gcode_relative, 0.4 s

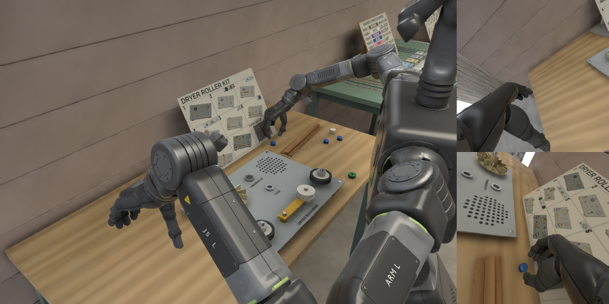R 423 -494 51, 0 1 -100, 80 60 1, 32, tips 15 23 124, 24 70 125, 6 70 125, -10 40 66, -22 39 60. L 438 378 305, 0 0 -100, -97 25 0, 96, tips 15 12 123, 21 -106 124, 4 -106 125, -13 -107 122, -28 -104 102. Base. Camera 133 796 774, 30 -80 -52, -94 -35 -1

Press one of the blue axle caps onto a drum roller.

T1 G91 G1 X-0.6 Y0.1 Z-0.4 A0.0 B0.0 C0.0 S32.6
